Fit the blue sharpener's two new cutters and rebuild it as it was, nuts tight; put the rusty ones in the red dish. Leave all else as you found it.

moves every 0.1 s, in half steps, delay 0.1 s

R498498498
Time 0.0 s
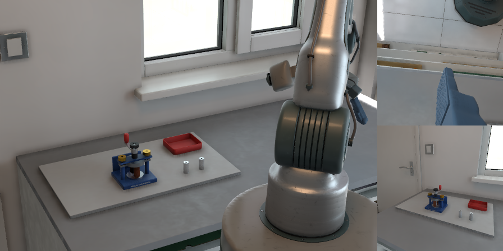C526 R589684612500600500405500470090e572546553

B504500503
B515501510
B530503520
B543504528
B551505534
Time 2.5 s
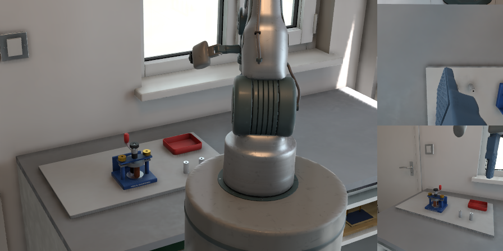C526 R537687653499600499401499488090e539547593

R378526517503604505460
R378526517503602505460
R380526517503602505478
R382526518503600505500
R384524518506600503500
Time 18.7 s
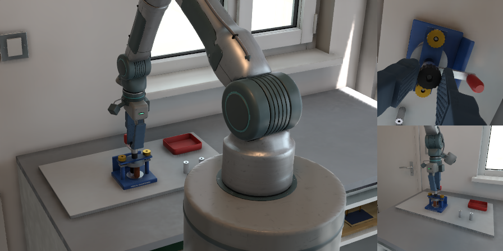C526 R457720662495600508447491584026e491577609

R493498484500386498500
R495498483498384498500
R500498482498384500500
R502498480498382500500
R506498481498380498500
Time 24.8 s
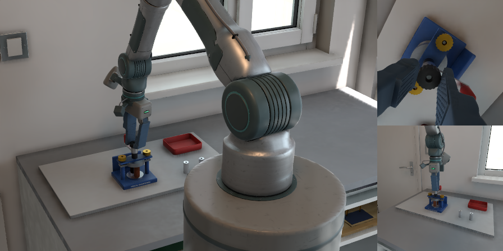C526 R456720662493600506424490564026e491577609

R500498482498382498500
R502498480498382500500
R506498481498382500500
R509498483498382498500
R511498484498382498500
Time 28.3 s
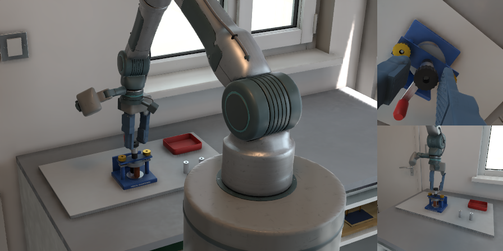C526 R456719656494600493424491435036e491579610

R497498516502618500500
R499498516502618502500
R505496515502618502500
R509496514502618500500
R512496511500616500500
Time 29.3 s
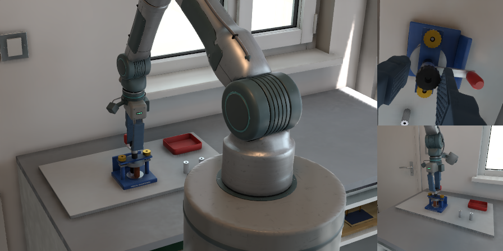C526 R457720663496600509465491593036e491577609

R502496498500500500481
R503496496
R503498496500492500500
R497498493500452500500
R494498491500410500500
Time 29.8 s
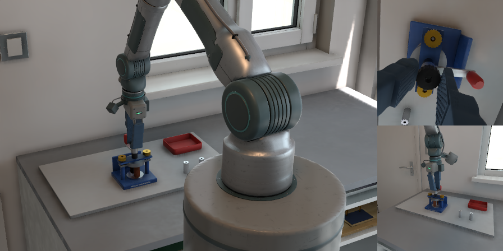C526 R457719663496600508460491591026e491577609

R492498486498388500500
R495498485498382500500
R497498483500380500500
R500498482500382498500
R503498482498382498500
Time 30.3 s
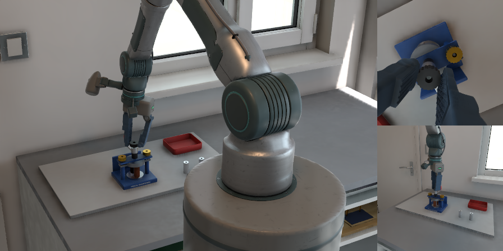C526 R455719660491600501401490512026e492577610

R505498483498380498500
R509498483498380500500
R511498486498382500500
R514498489500382498500
R516498491500380498500
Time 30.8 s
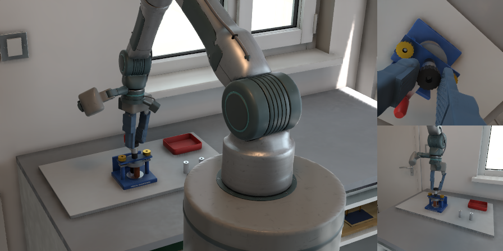C526 R457719656495600493444491418026e492579611

R516498493500380498500
R517498497500382498500
R516498499500382498500
R516498503500382498500
R513498505500382498500
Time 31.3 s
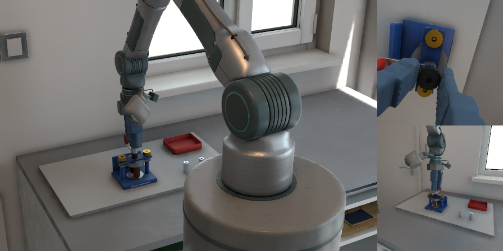C526 R460719656504600492548491413026e490579610

R511498508500382498500
R508498510500380498500
R506498511502380498500
R502498511502380500500
R500498510502386500500
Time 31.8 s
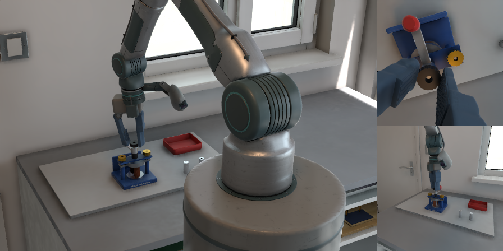C526 R462719659509600500600491503026e489579609

R501494506500426498500
R502492500500470498500
R502492498
R503494496
hold
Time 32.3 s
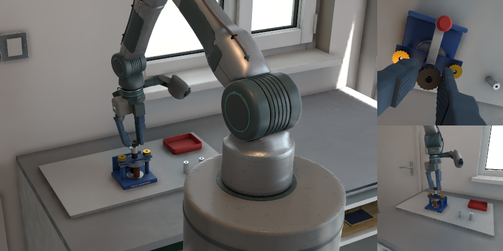C526 R462718661508600504588491546026e489578609

hold
R502482498
R503470496500502500500
R499474496502506500500
R494488491500514500500
R481496472500540500500
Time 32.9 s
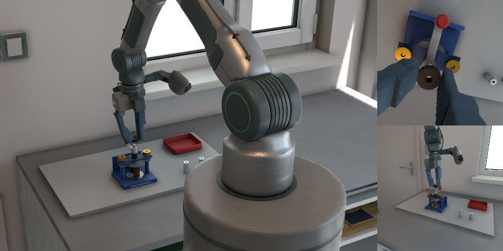C526 R462714660508600504589491545026e490575607

R470500453500566502500
R463512438500584500500
R458530431498592500500
R457564430500594502500
R456592432500596502500
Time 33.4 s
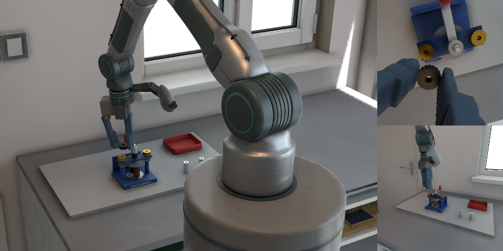C526 R454718648510600499599490486026e484576603

R458606433498596502500
R458604435500592502500
R468584447502574502500
R477558463499552504500
R489532482499528504500
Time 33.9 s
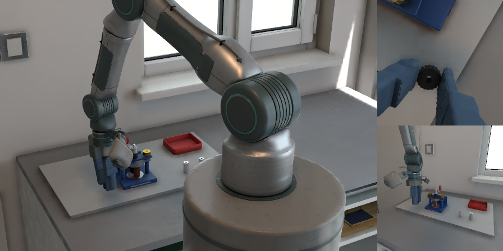C526 R443743632507600493557490418026e470594604

R499514496
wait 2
R502498498
hold
R502498498500500500510
hold
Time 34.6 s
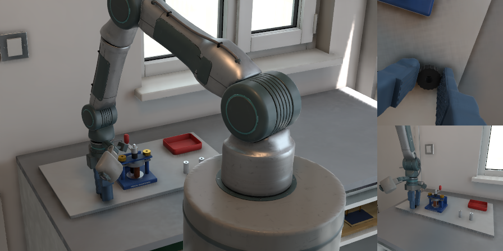C526 R441748629505600492547491412026e469598604

hold
R504498499
R502492500
R504476499
R505452495
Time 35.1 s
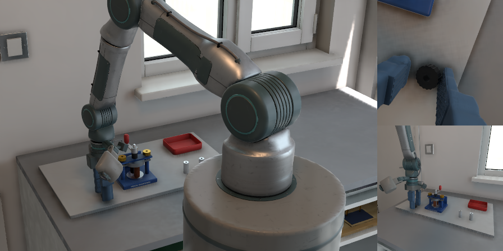C526 R441748629505600492547491412036e469597604

R506422499500504500500
R507398507500514500500
R516388523502540502500
R525394539504566503492
R530422553504584501500
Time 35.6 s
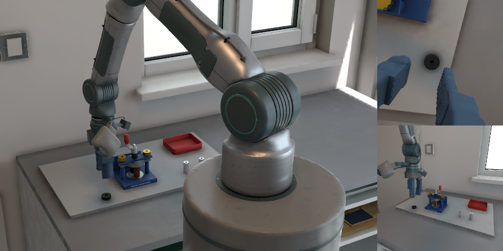C526 R442727631503600493534492406036e476581600

R531454559504592499500
R531480563504594499500
R533494561504596499500
R535498560505596497500
R534498556505592497500
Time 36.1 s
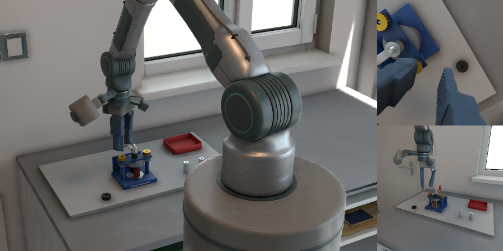C526 R450716647499600496454496411028e486574603

R526498544505574497500
R519496530504550499500
R509496516504526499500
hold
R500498498
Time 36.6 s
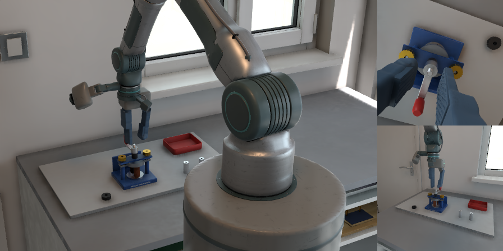C526 R456716658500600499412499452028e490576607

hold
R502500498
R500514498
R500530500
R500538500
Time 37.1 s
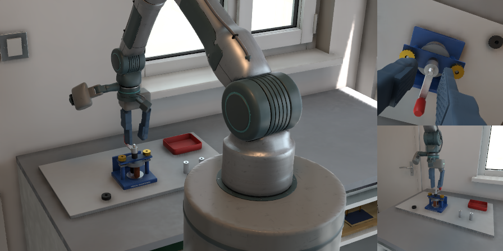C526 R456717658500600500412500452028e490577608

R502534500
R504522499
R506508499
hold
hold
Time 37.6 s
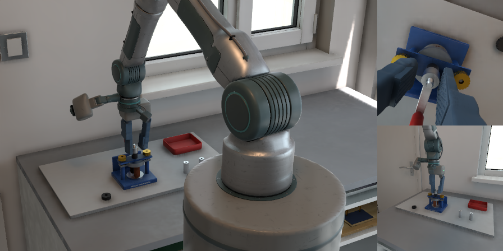C526 R456725658500600500413500452028e488582611

R502498498500500500481
hold
hold
hold
hold
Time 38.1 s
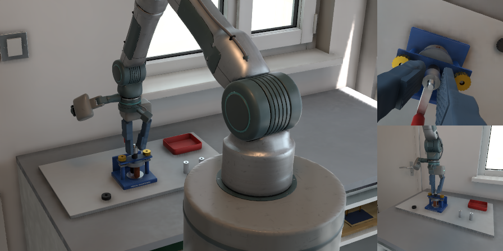C526 R457725658500600500413500452019e488582611

R500498498
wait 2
R500476498
R500454498
R502440498
R500444498
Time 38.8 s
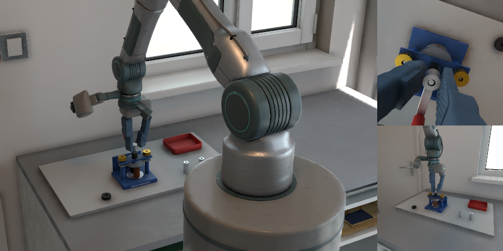C526 R456721658500600500412500452018e489579609

R488464500
R473486501
R455496503
R440500503
R435518501
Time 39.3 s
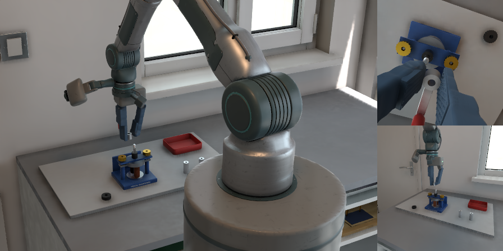C526 R451713658500600500412500452018e488576606

R433542501
R432574503
R434596505
R434608505
R436604504
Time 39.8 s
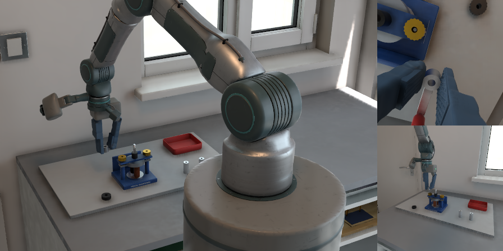C526 R433728659501600499412501452018e476594609

R449584500
R465558501
R484530501
R498514502
hold
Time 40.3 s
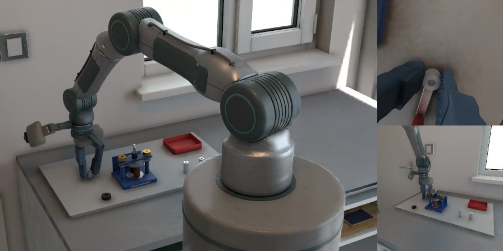C526 R421748660501600500413500452018e468616610

hold
R502498498
hold
R502498498500500500510
R502498498500500500509
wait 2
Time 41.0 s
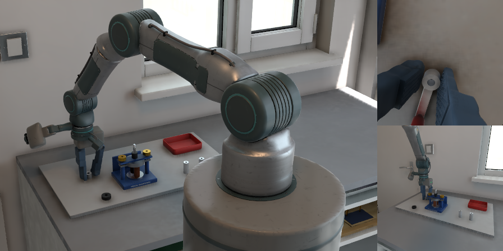C526 R421749660500600500412500452028e468617610

R502494498
R502482498
R500468498
R501452496
R505440497498496500500
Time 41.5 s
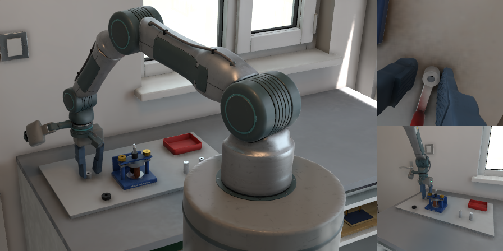C526 R420746660500600500412500452028e468614610

R521430498498480502500
R542430496500458502500
R567430493500430502500
R585432490498406500500
R598434491496394499500
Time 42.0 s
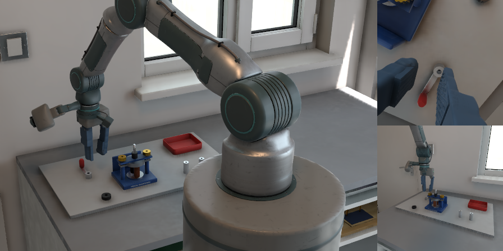C526 R428729659499600500431499428028e474596608

R600440491496392499500
R600454491496392497500
R596472490496396497500
R577488493496418497500
R554496494498442498500
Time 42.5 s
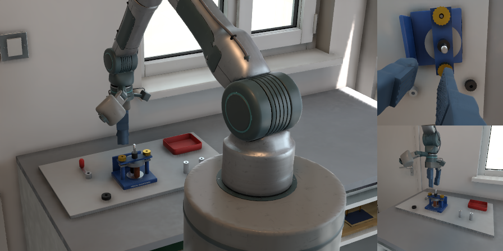C526 R453716657500600497521497402028e488578608

R527500495499470496500
R511500498
R502498498500500498500
hold
hold
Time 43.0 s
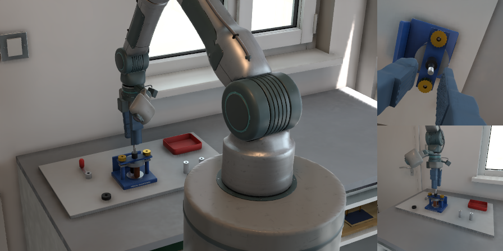C526 R460716657502600497547496412028e491576608

R500522498
R500546500
R502558500
R502552500
R500534500
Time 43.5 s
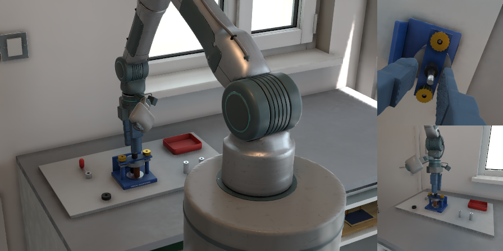C526 R460724657502600497546496411028e489582611

R498512502
R500500502
hold
R502498498500500500481
hold
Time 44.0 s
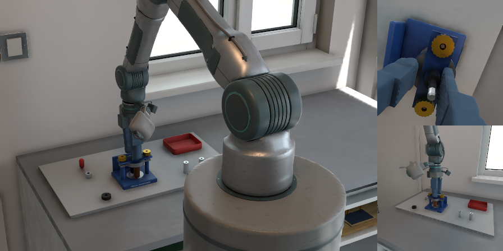C526 R460729657502600497546496411028e488586613

hold
hold
hold
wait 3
R500476498
R502452498
